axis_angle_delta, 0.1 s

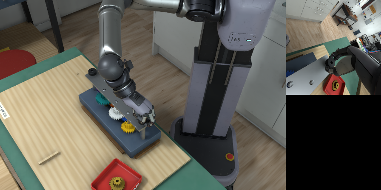R 454 -308 1012, -1 -2 -100, 42 91 -2, 23, tips 12 23 104, 20 58 105, 5 58 105, -9 34 50. Base. Camera 1011 -241 1730, -67 -8 -74, -13 99 1

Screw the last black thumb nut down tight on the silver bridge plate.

position: 0.0 0.1 -0.1; rotation: 0.00 -0.02 -1.00 30.5; gripper: 0.8; thumb: 0.3 1.0 -0.2; index: -0.1 -0.8 -0.2; middle: 0.0 -0.8 -0.3; ring: 0.0 0.0 -0.1
base: 0.0 0.0 0.0
